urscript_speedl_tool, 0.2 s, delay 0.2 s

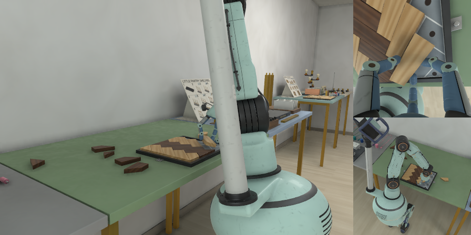R 144 286 1143, -28 96 -4, 95 28 14, 46, tips 0 -35 147, 23 17 145, -23 17 145. Base. Camera 1130, 0 17 99, 100 -2 0

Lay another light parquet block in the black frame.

speedl(in_tool([-0.001, 0.007, 0.026, 0.00, 0.00, 0.00]), a=5)
rq_move(199)
set_thumb([0.000, 0.000, 0.000])
set_index([0.000, 0.000, 0.000])
set_middle([0.000, 0.000, 0.000])
set_base([0.000, 0.000, 0.00])
